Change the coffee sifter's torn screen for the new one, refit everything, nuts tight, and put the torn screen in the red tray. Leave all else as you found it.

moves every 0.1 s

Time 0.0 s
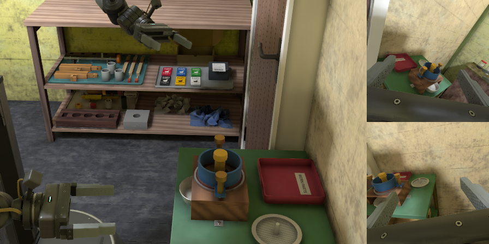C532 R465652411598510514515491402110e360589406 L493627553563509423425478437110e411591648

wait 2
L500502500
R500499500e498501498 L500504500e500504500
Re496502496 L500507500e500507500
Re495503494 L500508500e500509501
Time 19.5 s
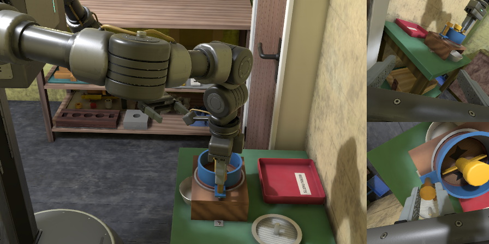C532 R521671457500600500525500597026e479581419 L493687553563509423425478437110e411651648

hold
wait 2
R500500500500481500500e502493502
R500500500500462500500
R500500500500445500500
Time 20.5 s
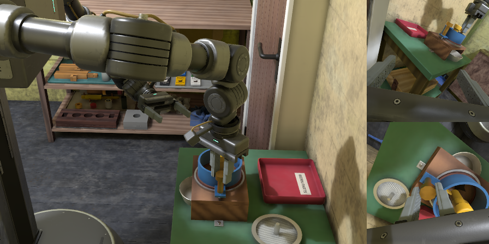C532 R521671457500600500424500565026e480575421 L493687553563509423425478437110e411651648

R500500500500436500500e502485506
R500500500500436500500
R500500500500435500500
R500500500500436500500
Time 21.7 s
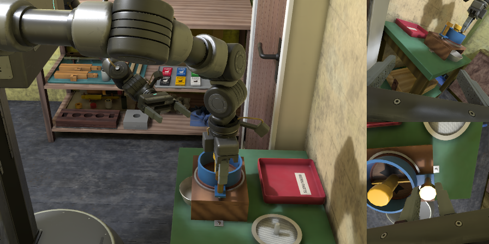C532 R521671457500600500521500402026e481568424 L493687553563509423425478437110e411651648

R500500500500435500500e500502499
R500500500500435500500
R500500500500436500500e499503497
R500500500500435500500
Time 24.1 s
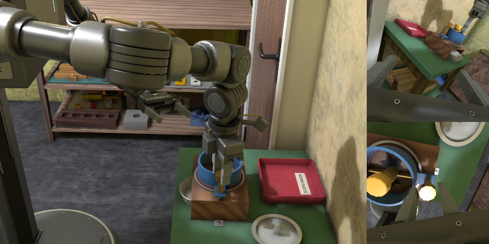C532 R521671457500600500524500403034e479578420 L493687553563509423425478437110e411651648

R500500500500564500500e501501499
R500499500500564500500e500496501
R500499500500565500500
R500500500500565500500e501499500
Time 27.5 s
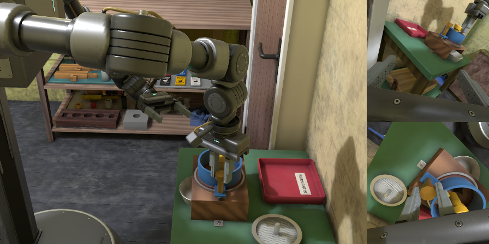C532 R521671457500600500418500557026e480573421 L493687553563509423425478437110e411650648

R500500500500435500500e502484508
R500500500500435500500
R500500500500435500500e501492504
R500500500500436500500
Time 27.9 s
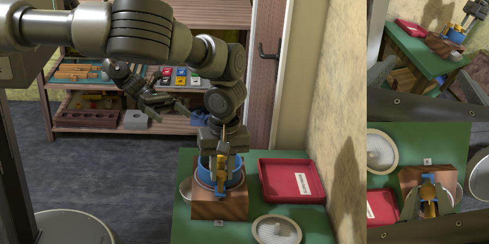C532 R521671457500600500403500478026e481568424 L493687553563509423425478437110e411651648

R500500500500435500500e500502499
R500500500500435500500e500503499
R500501500500435500500
R500501500500435500500e500500500
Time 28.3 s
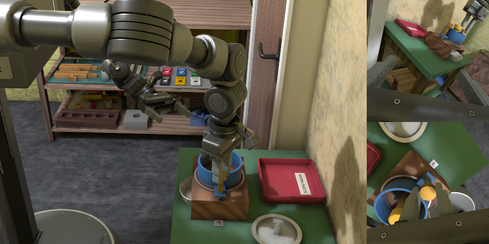C532 R521671457500600500451500413026e481568423 L493687553563509423425478437110e411651648

R500501500500435500500
R500501500500436500500e500503499
R500501500500436500500
R500501500500435500500e500503499
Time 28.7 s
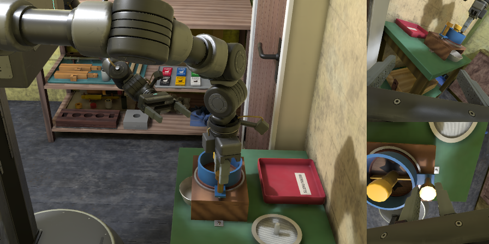C532 R521671457500600500532500405026e481568424 L493687553563509423425478437110e411650648

R500501500500435500500e500502500
R500501500500435500500
R500501500500436500500e500503499
R500501500500435500500
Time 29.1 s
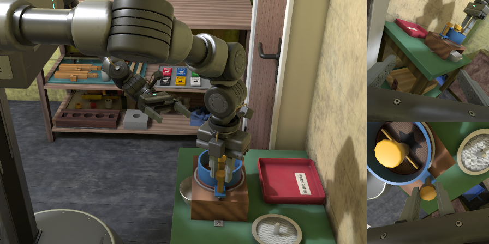C532 R521671457500600500591500460026e481568424 L493687553563509423425478437110e411651648

R500501500500435500500e500504499
R500501499500437500500
R500501499500445500500
R500501499500456500500
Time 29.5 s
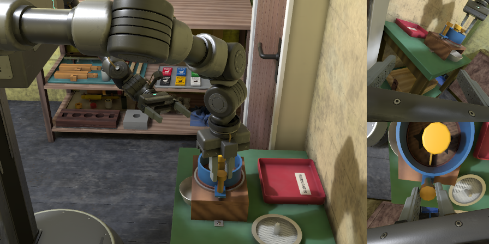C532 R521671457500600500593500538026e481567424 L493687553563509423425478437110e411651648

R500501500500474500500
R500501500500488500500
hold
R500501500500500500500
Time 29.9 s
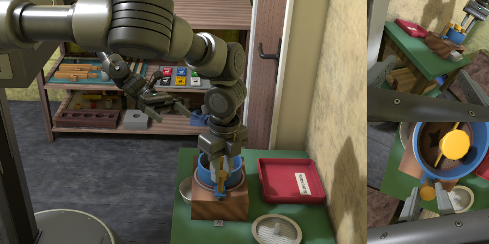C532 R521671457500600500581500559026e481566425 L493687553563509423425478437110e411651648

hold
R500501500500501500510
R500501500500501500508
hold
hold
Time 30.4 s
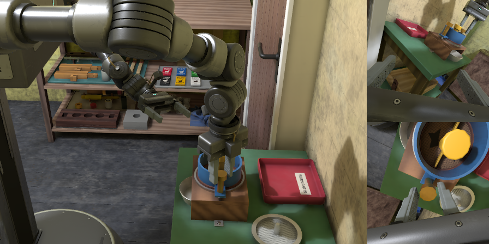C532 R521671457500600500581500558034e481566425 L493687553563509423425478437110e411651648

R500500500500510500500
R500500500500528500500
R500500500500546500500
R500500500500557500500
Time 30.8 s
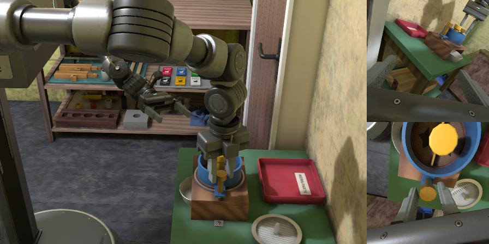C532 R521671457500600500595500532034e481568424 L493687553563509423425478437110e411651648

R500500499500562500500
R500499499500564500500
R500499500500564500500
R500500500500565500500
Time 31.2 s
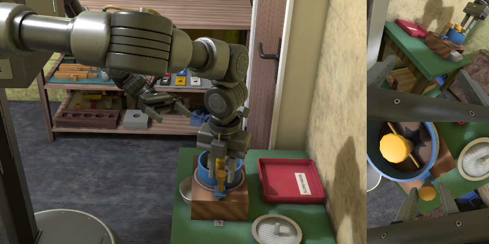C532 R521671457500600500593500462034e480573421 L493687553563509423425478437110e411651648

R500501500500564500500
R500500500500564500500
R500499500499564500500e500504500
R499500500499565500500e501501501
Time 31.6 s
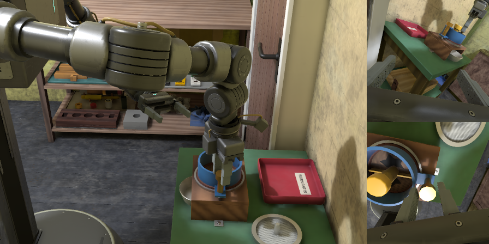C532 R521671457500600500525500403034e479578419 L493687553563509423425478437110e411651648

R500499500499565500500e500498502
R500500500500564500500e501499500
R500500500500565500500e500500500 Le500501499
R500500500500565500500e501500500
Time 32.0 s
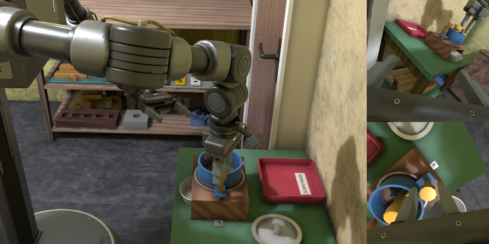C532 R521671457500600500454500411034e480577420 L493687553563509423425478437110e411651648

R499500500500565500500e500501499
R500500500500565500500e499499500
R500500500500565500500e500499500
R500499500500565500500e500498500
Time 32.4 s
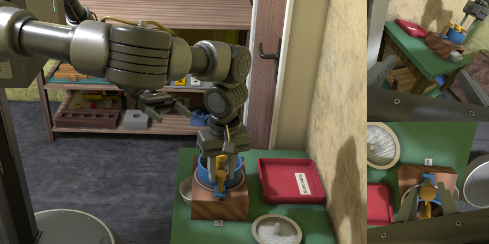C532 R521671457500600500401500486034e480577420 L493687553563509423425478437110e411651648

R500499500500564500500e500501499
R500499500500564500500e500500500 Le500499500
R499501500500564500500e500501501 Le499501500
R500500500500564500500e500499500
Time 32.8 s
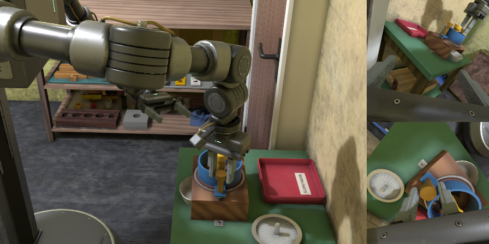C532 R521671457500600500422500563034e480577420 L493687553563509423425478437110e411651648

R500499500500564500500
R500499500500564500500e501500499
R499500500500560500500
R500500500500550500500
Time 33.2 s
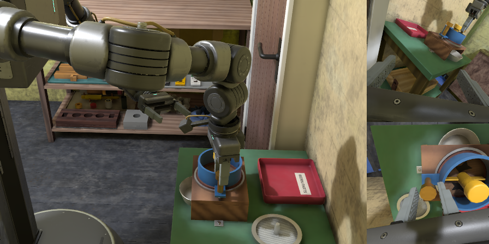C532 R521671457500600500493500600034e479578420 L493687553563509423425478437110e411651648

R500500500500535500500
R500500500500519500500
hold
hold
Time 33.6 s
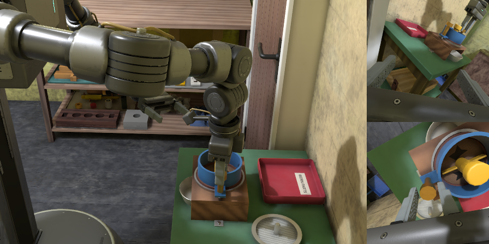C532 R521671457500600500525500597034e479580419 L493687553563509423425478437110e411651648

R500500500500499500465
hold
hold
hold
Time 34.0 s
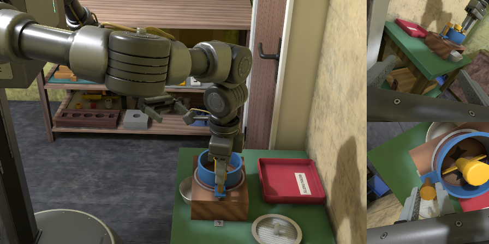C532 R521671457500600500525500597027e479580419 L493687553563509423425478437110e411651648

hold
hold
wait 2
R500500500500482500500e501493502
R500500500500463500500
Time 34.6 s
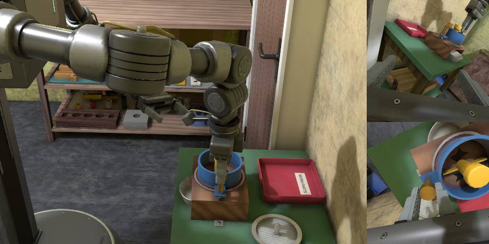C532 R521671457500600500520500598026e479579419 L493687553563509423425478437110e411651648

R500500500500446500500
R500500500500440500500
R500500500500436500500e502484504
R500500500500435500500
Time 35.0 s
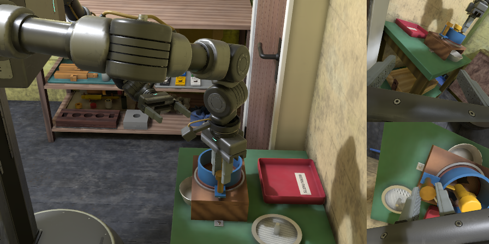C532 R521671457500600500439500580026e480575420 L493687553563509423425478437110e411651648

R500500500500435500500
R500500500500435500500
R500500500500435500500e502486507
R500500500500436500500e502490507
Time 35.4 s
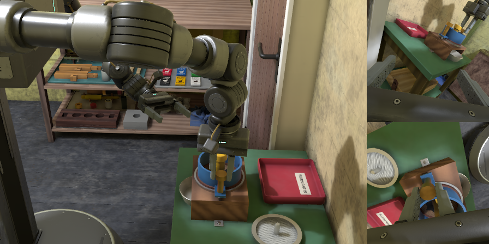C532 R521671457500600500400500508026e480570423 L493687553563509423425478437110e411651648

R500500500500436500500
R500500500500436500500e500497501
R500500499500435500500e500499500
R500500500500436500500e499502497
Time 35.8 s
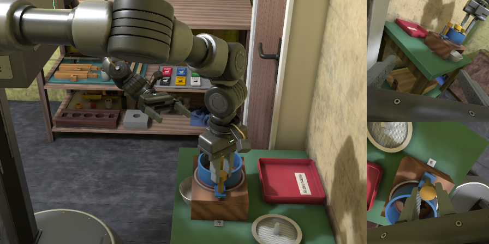C532 R521671457500600500427500432026e481568424 L493687553563509423425478437110e411651648

R500500500500436500500e500500500
R500500500500435500500e500501500
R500500500500436500500e500503499
R500500500500435500500
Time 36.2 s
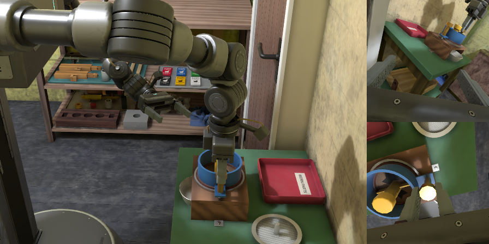C532 R521671457500600500501500400026e481568424 L493687553563509423425478437110e411651648

R500500500500435500500e500500500
R500500500500435500500
R500500500500435500500e499502497
R500500500500436500500
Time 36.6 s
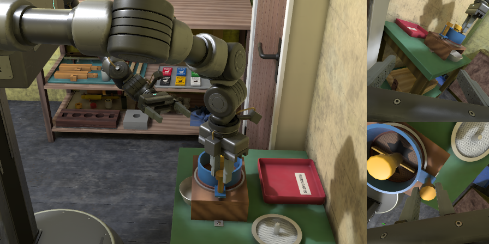C532 R521671457500600500575500434026e481568424 L493687553563509423425478437110e411651648

R500500500500436500500e500504499
R500500500500435500500e500501500
R500500500500436500500e500501500
R500500499500437500500
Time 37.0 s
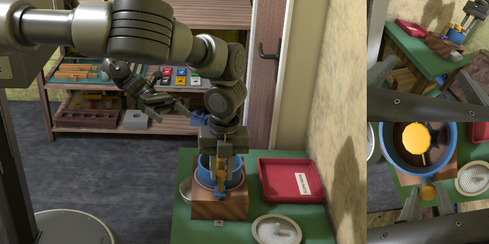C532 R521671457500600500599500510026e481568424 L493687553563509423425478437110e411651648

R500500500500445500500
R500500500500455500500
R500500500500473500500
hold
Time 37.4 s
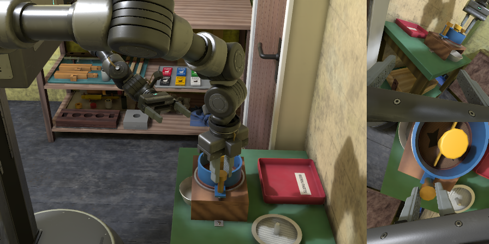C532 R521671457500600500581500558026e481565425 L493687553563509423425478437110e411651648

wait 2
R500499500
R500498500
hold
R500498500
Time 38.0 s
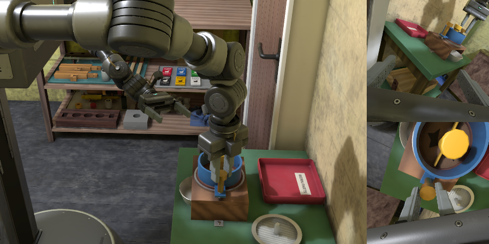C532 R521670457500600500581500558026e481565425 L493687553563509423425478437110e411651648

hold
hold
hold
R500494500
R499489500500502500500
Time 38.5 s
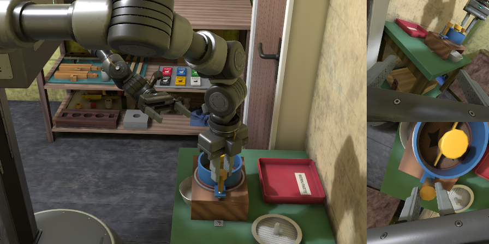C532 R521669457500600500581500558026e481564425 L493687553563509423425478437110e411651648

R497485499500506500500
R494486496500511500500
R488495491500516500500
R481506486500519500500
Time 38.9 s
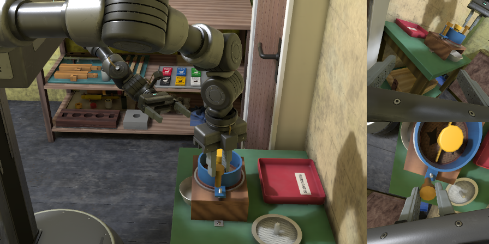C532 R518666455500600500589500545026e479562422 L493687553563509423425478437110e411651648

R475517483500520501500
R472521481500521501500e487525468
R472523481500521500500e486527469
R472524480500521500500
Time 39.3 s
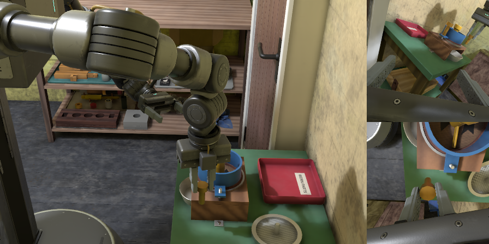C532 R508674448500600500598500519026e475569411 L493687553563509423425478437110e411651648

R473525481500521500500
R475526483500520500500
R482526489500518500500
R489526493500515500500
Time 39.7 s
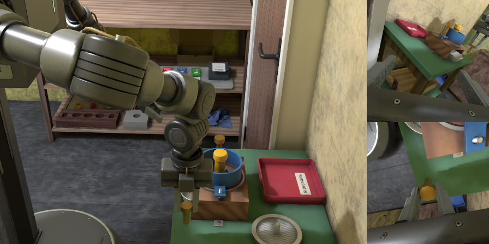C532 R500683442500600500600500494026e470577404 L493687553563509423425478437110e411651648

R496522497500510500500
R499516499
R500508500
R500503500
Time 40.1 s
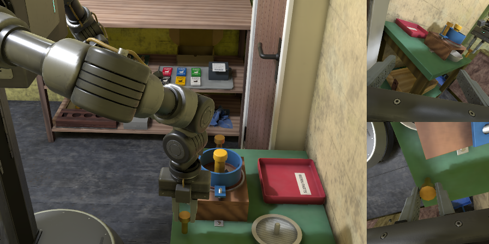C532 R499689442500600500599500488026e470582404 L493687553563509423425478437110e411651648

R500500500
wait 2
R500502500
R500505500
R500508500
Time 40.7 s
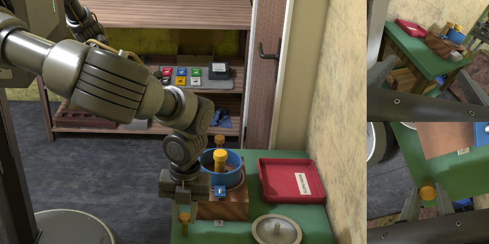C532 R499690442500600500599500488026e470583404 L493687553563509423425478437110e411651648

R500508501
hold
R499502500
hold
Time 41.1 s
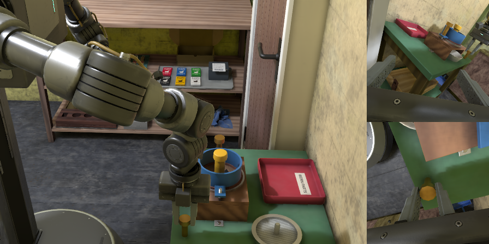C532 R499692442500600500599500488026e470584404 L493687553563509423425478437110e411651648

hold
R500502500500500500513
hold
hold
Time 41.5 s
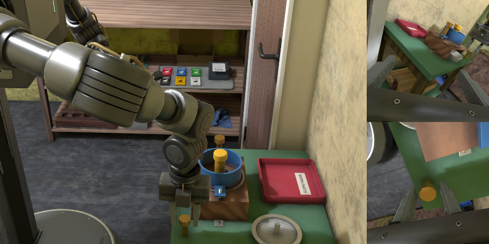C532 R499692442500600500599500488039e470584404 L493687553563509423425478437110e411651648

hold
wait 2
R500495500
R500488500
R500477500500503500500
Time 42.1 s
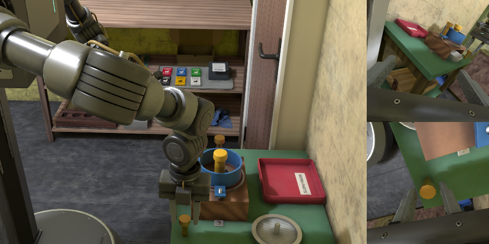C532 R499690442500600500599500488039e470583404 L493687553563509423425478437110e411651648

R500469501500507500500
R502463505500512500500
R504463510500517500500e501476501
R507466516500520501500
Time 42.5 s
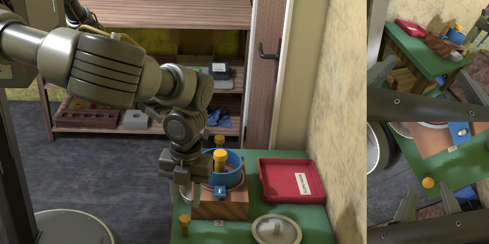C532 R500677444501600500596499471039e469575402 L493687553563509423425478437110e411651648

R510471521500521501500
R512477529500521500500
R515482534500521500500
R517487539500520500500
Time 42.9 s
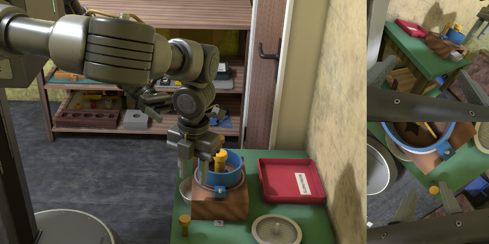C532 R505668455500600500584500446039e474571409 L493687553563509423425478437110e411651648

R519489542500520500500
R519491545500521500500
R519491544500521500500
R519491544500521500500
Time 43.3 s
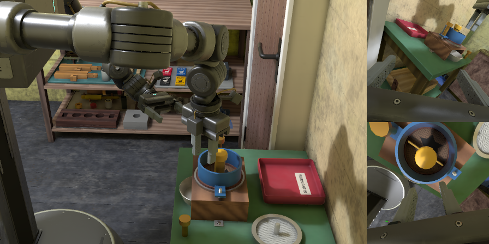C532 R512665472500600500567500426039e481571423 L493687553563509423425478437110e411651648

R519491543500521500500e515496544
R519491543500521500500e513491547
R519491543500520499500e511491548
R517492539500518499500e508496543
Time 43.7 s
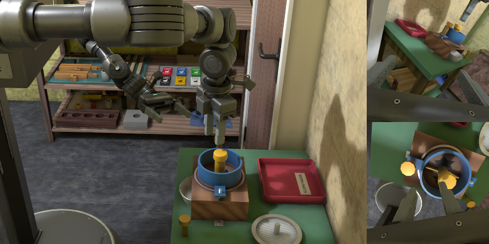C532 R519661488500600500545500411039e486569440 L493687553563509423425478437110e411651648

R515492533500515500500e506499537
R511495523500511500500
R507496515500510500500
R503499507500520499500e500497507
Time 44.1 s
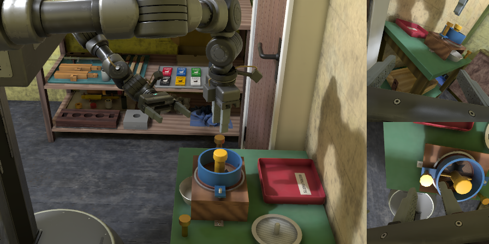C532 R523659496500600500530500405039e487568451 L493687553563509423425478437110e411650648

R501499502500535499500e500500503
R500500500500547500500e500500501
R500500500500554500500e500501499
R500500499500557500500e500500501
